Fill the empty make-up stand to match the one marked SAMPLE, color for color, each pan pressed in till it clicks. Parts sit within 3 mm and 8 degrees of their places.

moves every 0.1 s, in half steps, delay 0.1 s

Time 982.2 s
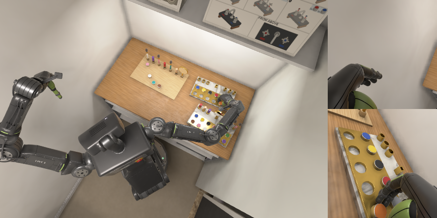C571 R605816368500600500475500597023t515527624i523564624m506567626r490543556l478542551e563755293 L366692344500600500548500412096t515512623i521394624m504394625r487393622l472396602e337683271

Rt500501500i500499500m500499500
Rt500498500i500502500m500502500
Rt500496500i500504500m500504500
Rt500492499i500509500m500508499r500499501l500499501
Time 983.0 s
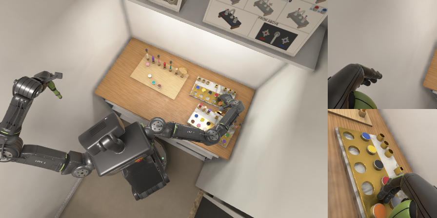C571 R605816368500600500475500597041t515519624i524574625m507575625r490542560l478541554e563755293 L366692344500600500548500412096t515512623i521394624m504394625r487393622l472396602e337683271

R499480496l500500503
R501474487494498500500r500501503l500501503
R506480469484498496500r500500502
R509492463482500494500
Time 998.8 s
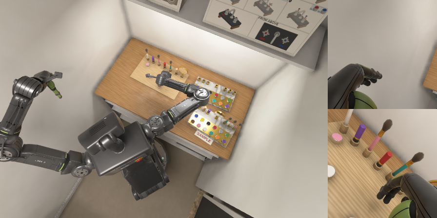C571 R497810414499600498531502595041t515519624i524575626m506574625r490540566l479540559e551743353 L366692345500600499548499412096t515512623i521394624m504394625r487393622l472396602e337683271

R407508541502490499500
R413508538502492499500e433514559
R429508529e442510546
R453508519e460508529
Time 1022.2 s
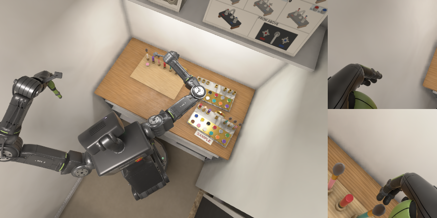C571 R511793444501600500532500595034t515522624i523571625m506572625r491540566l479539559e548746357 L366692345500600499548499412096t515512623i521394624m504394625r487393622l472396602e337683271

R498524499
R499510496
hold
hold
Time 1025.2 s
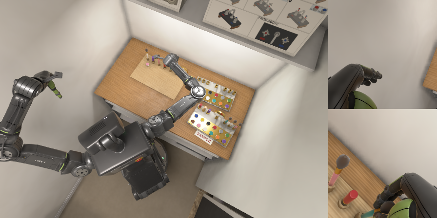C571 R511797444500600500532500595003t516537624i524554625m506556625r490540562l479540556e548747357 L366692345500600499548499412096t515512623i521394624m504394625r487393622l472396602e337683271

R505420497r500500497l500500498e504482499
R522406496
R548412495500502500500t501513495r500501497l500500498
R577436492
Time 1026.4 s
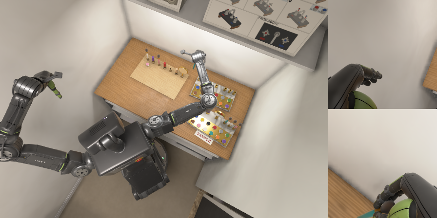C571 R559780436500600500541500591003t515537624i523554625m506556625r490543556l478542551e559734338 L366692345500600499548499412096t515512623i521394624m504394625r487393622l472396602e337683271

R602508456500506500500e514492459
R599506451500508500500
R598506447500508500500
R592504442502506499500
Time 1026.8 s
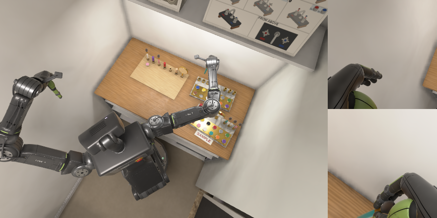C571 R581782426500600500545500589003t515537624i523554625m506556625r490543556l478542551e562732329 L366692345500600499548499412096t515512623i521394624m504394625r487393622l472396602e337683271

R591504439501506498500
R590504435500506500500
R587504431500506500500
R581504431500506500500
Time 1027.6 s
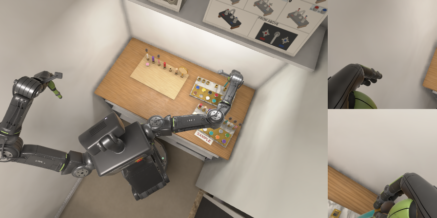C571 R616785399500600501552500585003t515537624i523554625m506556625r490543556l478542551e565731314 L366692344500600500548500412096t515512623i521394624m504394625r487393622l472396602e337683271

R508498490
hold
hold
hold
hold
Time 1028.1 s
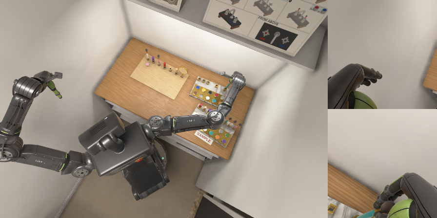C571 R618785397500600500552500585003t515537624i523554625m506556625r490543556l478542551e565732312 L366692345500600500548499412096t515512623i521394624m504394625r487393622l472396602e337683271

R496498501
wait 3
R498498499
R499502498
R499504498
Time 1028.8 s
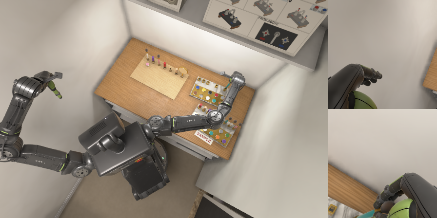C571 R618785397500600500552500585003t515537624i523554625m506556625r490543556l478542551e565732313 L366692345500600500548499412096t515512623i521394624m504394625r487393622l472396602e337683271

R499504498
hold
R498500499
R498502499
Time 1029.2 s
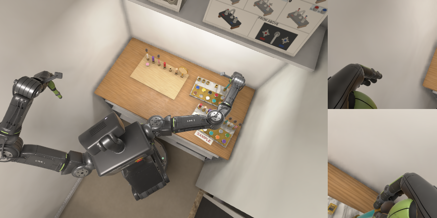C571 R618786397500600500552500585003t515537624i523554625m506556625r490543556l478542551e565732313 L366692345500600500548499412096t515512623i521394624m504394625r487393622l472396602e337683271

R498502499
R498504501
R496506501
R496508499499500498500
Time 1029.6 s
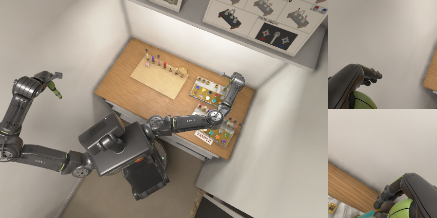C571 R618787397500600500552500585003t515537624i523554625m506556625r490543556l478542551e565733313 L366692345500600500548499412096t515512623i521394624m504394625r487393622l472396602e337683271

R496508499
R498508499499500498500
R496508499
R496508499
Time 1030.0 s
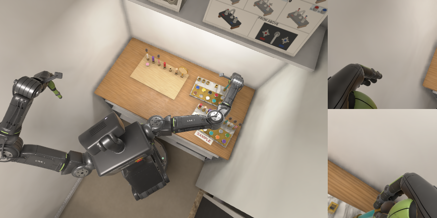C571 R618790397501600500552500585003t515537624i523554625m506556625r490543556l478542551e565733313 L366692345500600500548499412096t515512623i521394624m504394625r487393622l472396602e337683271

R498508499
R498506499
R498506499
R498508499
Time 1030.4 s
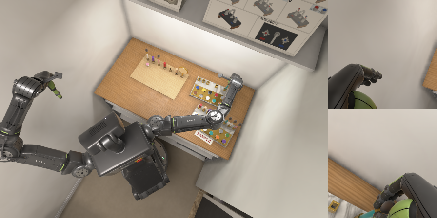C571 R618792397501600500552500585003t515537624i523554625m506556625r490543556l478542551e565733313 L366692345500600500548499412096t515512623i521394624m504394625r487393622l472396602e337683271

R498508501
R498508501
R498508499
R498506499
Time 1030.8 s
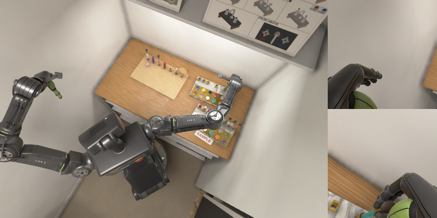C571 R618794397501600500552500585003t515537624i523554625m506556625r490543556l478542551e565734313 L366692345500600500548499412096t515512623i521394624m504394625r487393622l472396602e337683271

hold
Rt499513495
hold
hold
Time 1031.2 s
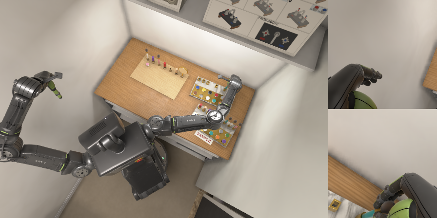C571 R618795397501600500552500585003t515537624i523554625m506556625r490543556l478542551e565735313 L366692345500600500548499412096t515512623i521394624m504394625r487393622l472396602e337683271

Rt500507498i499497499m500496498
R498496499t501500500i500501500m500499500
R498494499t500498500i500502500m500502500
R498494499t500496500i500504500m500504500
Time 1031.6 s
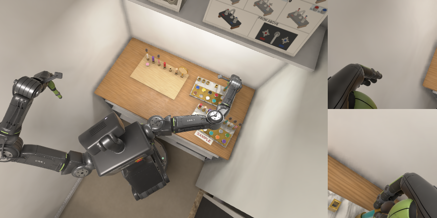C571 R618795397501600500552500586004t515536624i523554625m506556625r490543556l478542551e565735313 L366692345500600500548499412096t515512623i521394624m504394625r487393622l472396602e337683271

R498494499t500490500i501513500m500511500r500499502l500499501
R498494499t500486500i500517500m500515500r500497503l501497503
Rt500490500i500513500m500511500r500499505l500498504
R498494501i500506500r500499504l501498506
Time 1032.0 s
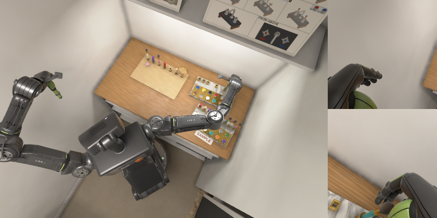C571 R618795397501600500552500586024t515527624i524566625m506566625r490542558l478541552e565734313 L366692345500600500548499412096t515512623i521394624m504394625r487393622l472396602e337683271

R498484501i500501500
R498470499r500500502l501500504
R494446500r500500502l500500502
R483428505r500500502l500500502
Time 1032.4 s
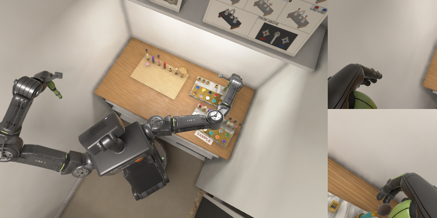C571 R618792397501600500552499586035t515522624i524572625m506572625r490541562l479539558e565733313 L366692345500600500548499412096t515512623i521394624m504394625r487393622l472396602e337683271

R449446520499498498500r500500502
R415476537500494500500r500500502
R399492547500492500500
R399494547500492500500r500499501
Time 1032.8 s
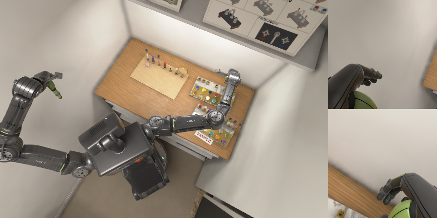C571 R608782402501600500550499587035t515522624i524572625m506572625r490541564l479539560e565728312 L366692344500600500548500412096t515512623i521394624m504394625r487393622l472396602e337683271

R398494545500492500500r500499501e498498517
R398494545501492502500e498504523
R396492546501492502500
R398494545500492500500
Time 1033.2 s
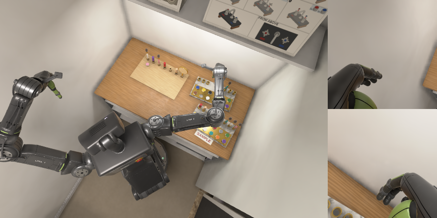C571 R586781413501600500545499589035t515522624i524572625m506572625r490540566l479539560e564726315 L366692345500600500548499412096t515512623i521394624m504394625r487393622l472396602e337683271

R398492545500490500500
R398494545500490500500
R398494545500492500500
R398494545500492500500
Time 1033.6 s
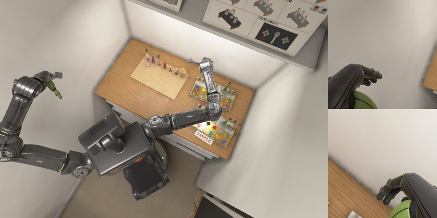C571 R565780423501600500539499592035t515522624i524572625m506572625r490540566l479539560e563728324 L366692345500600500548499412096t515512623i521394624m504394625r487393622l472396602e337683271

R398492545501492502500
R400492543501492502500
R400494543500492500500
R400494543500492500500
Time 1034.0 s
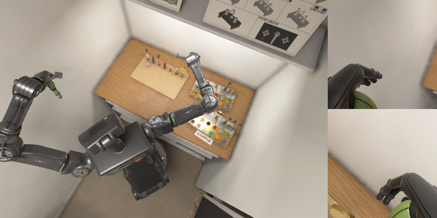C571 R543779434500600500533500594035t515522624i524572625m506572625r490540566l479539560e559733337 L366692345500600499548499412096t515512623i521394624m504394625r487393622l472396602e337683271

R398492545500490500500
R400492545500490500500
R400494543502492499500
R400496543502492499500e439528568
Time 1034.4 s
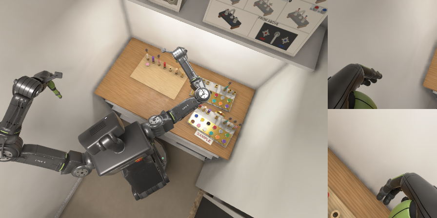C571 R521778444500600500527500596035t515522624i524572625m506572625r490540566l479539560e550742354 L366692345500600499548499412096t515512623i521394624m504394625r487393622l472396602e337683271

R398496544501492502500e431520568
R400498543500492500500
R400502543502492499500
R400504543502492499500
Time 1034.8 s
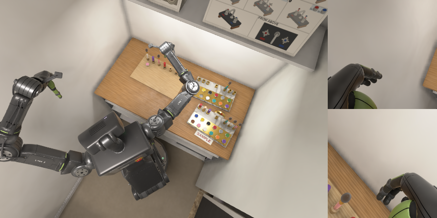C571 R502778453500600500522500598035t515522624i524572625m506572625r490540566l479539560e536748368 L366692345500600499548499412096t515512623i521394624m504394625r487393622l472396602e337683271

R400506543502492499500
R400508543500492500500
R403508540501492502500
R412510536
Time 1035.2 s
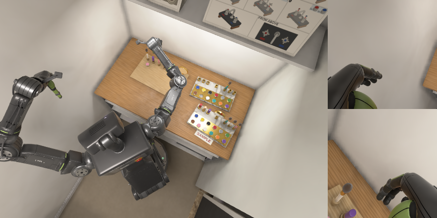C571 R478781465500600499515501599035t515522624i524572625m506572625r490540566l479539560e517750379 L366692345500600499548499412096t515512623i521394624m504394625r487393622l472396602e337682271

R437510527502498499500
R462508514
R485504504
hold
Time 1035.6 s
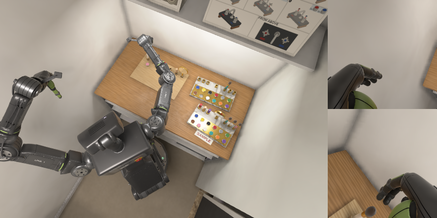C571 R464783472500600499513501599035t515522624i524572625m506572625r490540566l479539560e502750384 L366693345500600499548499412096t515512623i521394624m504394625r487393622l472396602e337682271

hold
hold
hold
hold
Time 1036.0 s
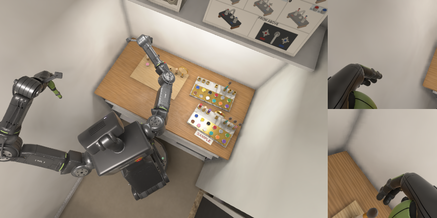C571 R464784472500600500513500599035t515522624i524572625m506572625r490540566l479539560e502750384 L366692345500600500548499412096t515512623i521394624m504394625r487393622l472396602e337682271

hold
R501496496
hold
R501498496
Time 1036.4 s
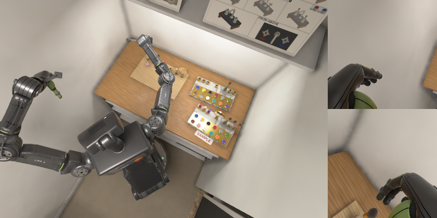C571 R463784472500600500513500599035t515522624i524572625m506572625r490540566l479539560e502750384 L366692345500600499548499412096t515512623i521394624m504394625r487393622l472396602e337682271

hold
hold
R501508498
R504524499
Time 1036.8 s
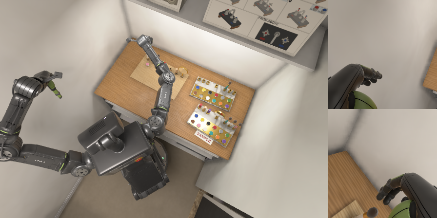C571 R464784472500600500513500599035t515522624i524572625m506572625r490540566l479539560e502750384 L366692345500600499548499412096t515512623i521394624m504394625r487393622l472396602e337682271

R504546499e505518495
R501558498e505520495
R499552496
R499536496
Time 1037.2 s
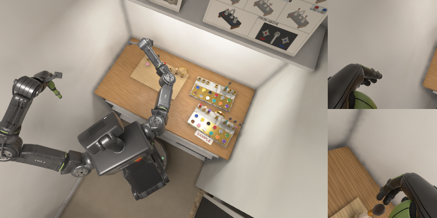C571 R464791472500600500513500599035t515522624i524572625m506572625r490540566l479539560e503753383 L366693345500600499548499412096t515512623i521394624m504394625r487393622l472396602e337683271

R499518496
hold
hold
Rt500504500i500495500m500495500
hold
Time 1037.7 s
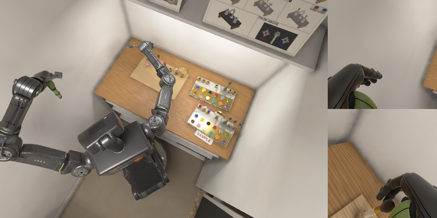C571 R464798472500600500513500599035t515522624i524572625m506572625r490540566l479539560e503756383 L366692345500600499548499412096t515512623i521394624m504394625r487393622l472396602e337682271

Ri500495500
Rt500503500i500495500m500495500
Rt500503500i500495500
Rt500503500i500495500m500495500
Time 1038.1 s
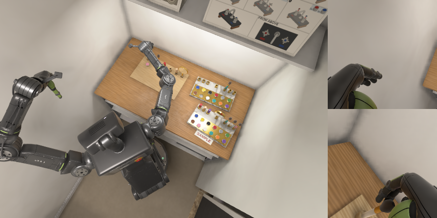C571 R464798472500600500513500599026t515526624i524567625m506567625r490540566l479539560e503756383 L366692345500600499548499412096t515512623i521394624m504394625r487393622l472396602e337682271

Rt500503500i500495500m500495500
Rt500503500i500495500m500495500
Rt500504500i500495500m500495500
Ri500494500m500495500
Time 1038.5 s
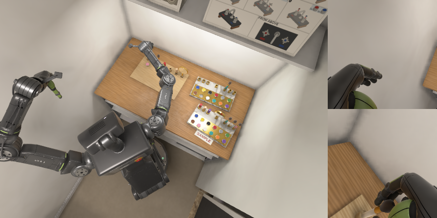C571 R464798472500600500513500599016t516529624i524560626m506560625r490540566l479539560e503756383 L366692345500600499548499412096t515512623i521394624m504394625r487393622l472396602e337682271

Rt499504500i500494500m500495500
Rt499504500i500494500m500495500
Rt500504500m500495500
Rt501505499i499497499m500498499l500500499
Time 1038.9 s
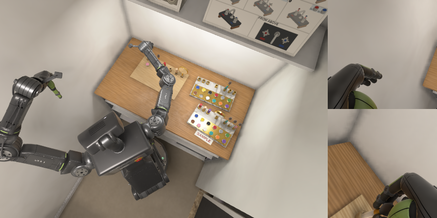C571 R464798472500600500513500599006t515533624i524553626m506555626r490540566l479539560e503756383 L366692345500600499548499412096t515512623i521394624m504394625r487393622l472396602e337682271

Rt501511496i498495497m500496496r500500498l500500498
Rt502516494i498494496m500494495r500500497l501500497
R499496498
R499482498t501508497i499496498m500495498r500500497l501501497
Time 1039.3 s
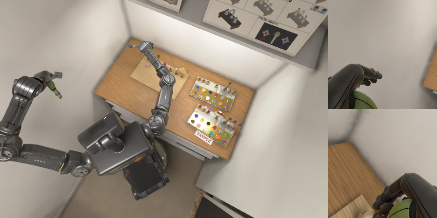C571 R464798472500600500513500599004t515535624i524552625m506554625r490540564l479539558e503756383 L366692345500600499548499412096t515512623i521394624m504394625r487393622l472396602e337682271

R499464496r500500497
R503434495l500500498
R511412493r500500497l500500498
R532406489
